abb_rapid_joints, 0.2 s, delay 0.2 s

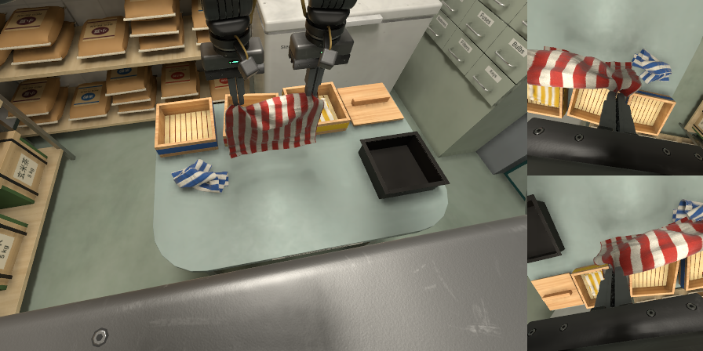R joints 117 24 -116 101 -71 21 -15, 531 -199 292, 0 0 -100, 0 100 0, 2. L joints 114 -8 -112 78 -70 29 -4, 531 -32 293, 0 0 -100, 0 100 0, 2. Torso joints 799. Camera 115 -12 677, 48 -9 -87, -18 -98 0
T_ROB_R: MoveAbsJ [116.7,24.3,-116.1,101.4,-70.8,21.2,-14.7], vmax, fine, tool0;
T_ROB_R: g_MoveTo 2.3;
T_ROB_L: MoveAbsJ [114.0,-7.9,-112.3,77.5,-69.6,28.9,-4.2], vmax, fine, tool0;
T_ROB_L: g_MoveTo 1.8;
Set_torso [799.1];

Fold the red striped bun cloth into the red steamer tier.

T_ROB_R: MoveAbsJ [117.3,24.1,-116.9,101.4,-70.2,21.7,-14.5], vmax, fine, tool0;
T_ROB_R: g_MoveTo 0.0;
T_ROB_L: MoveAbsJ [114.1,-7.9,-112.3,77.4,-69.7,29.1,-4.3], vmax, fine, tool0;
T_ROB_L: g_MoveTo 1.6;
